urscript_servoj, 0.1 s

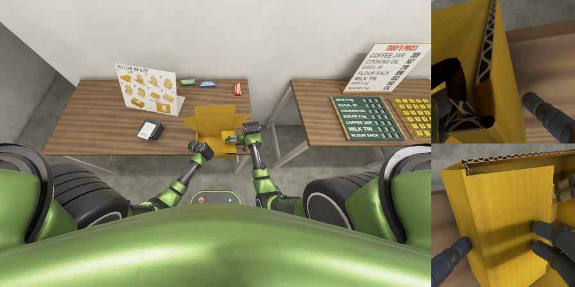R joints -8 -4 101 -7 -93 -80, 463 -105 81, 12 56 -82, -3 83 56, 63, tips 0 -41 146, 12 39 147, -12 38 147. L joints -32 -9 93 -50 -80 -56, 464 110 26, 44 -6 -90, 25 97 6, 40, tips 0 29 146, 12 -27 146, -12 -28 146. Torso joints 708. Base. Head 0 66. Camera 89 -1 910, 41 0 -91, 0 -100 0
servoj([-0.1403, -0.0613, 1.7714, -0.1182, -1.6191, -1.3936]) # right
rq_move(128) # right
set_thumb([0.000, -0.041, 0.146]) # right
set_index([0.012, 0.039, 0.147]) # right
set_middle([-0.012, 0.038, 0.147]) # right
servoj([-0.5509, -0.1549, 1.6280, -0.8659, -1.3897, -0.9858]) # left
rq_move(175) # left
set_thumb([0.000, 0.029, 0.146]) # left
set_index([0.012, -0.027, 0.146]) # left
set_middle([-0.012, -0.028, 0.146]) # left
set_torso([0.708])
set_base([0.000, 0.000, 0.0000])
set_head([0.0007, 1.1516])

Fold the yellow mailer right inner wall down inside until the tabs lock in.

servoj([-0.2832, -0.0367, 1.7161, -0.3371, -1.6532, -1.2736]) # right
rq_move(150) # right
set_thumb([0.000, -0.034, 0.145]) # right
set_index([0.012, 0.033, 0.146]) # right
set_middle([-0.012, 0.033, 0.146]) # right
servoj([-0.5583, -0.1483, 1.5973, -0.8757, -1.3878, -0.9670]) # left
rq_move(149) # left
set_index([0.012, -0.052, 0.149]) # left
set_middle([-0.012, -0.028, 0.147]) # left
set_torso([0.707])
set_base([0.000, 0.000, 0.0001])
